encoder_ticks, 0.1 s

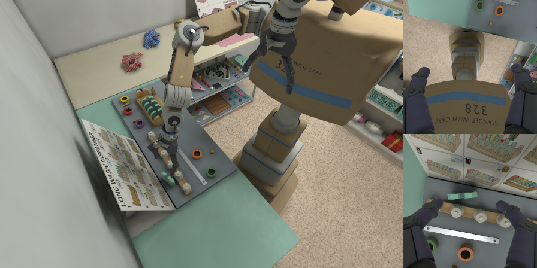R joints 95 16 -125 63 -48 3 -122, 573 -246 935, 34 0 -94, -9 -100 -3, 86, tips 0 -52 146, 0 51 147. L joints 162 -19 -123 78 -21 76 -52, 279 -53 1279, 0 0 -100, 0 -100 0, 126, tips 0 75 146, 0 -74 147. Torso joints 589. Base. Camera 789 136 1675, -46 -40 -80, -66 75 0
3126,2231,622,2764,1501,2080,664,86,0,-52,146,0,51,147,3896,1829,649,2933,1804,2909,1457,126,0,75,146,0,-74,147,589,0,0,2048

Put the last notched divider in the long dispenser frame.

3096,2197,600,2726,1551,2070,606,86,0,-51,146,0,52,147,3896,1828,649,2932,1804,2909,1458,126,0,75,146,0,-74,147,589,0,0,2048
